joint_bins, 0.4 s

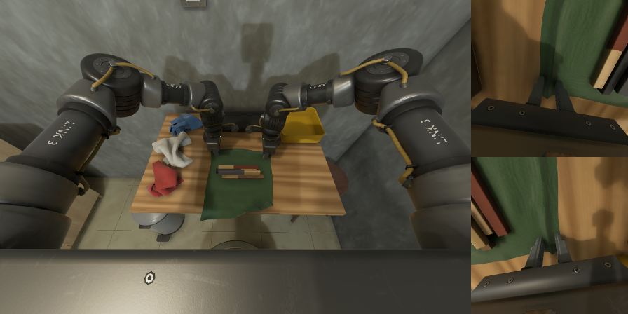R joints 94 12 -121 86 -60 6 78, 549 -134 13, 0 0 -100, 100 -6 0, 23. L joints 92 5 -119 76 -62 8 70, 565 85 13, 0 -1 -100, -100 6 0, 23. Torso joints 716. Base. Head 0 55. Camera 121 0 601, 57 0 -82, 0 -100 0

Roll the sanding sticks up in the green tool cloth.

128 128 128 128 128 128 128 35 128 128 128 127 128 128 128 34 128 128 128 128 128 128
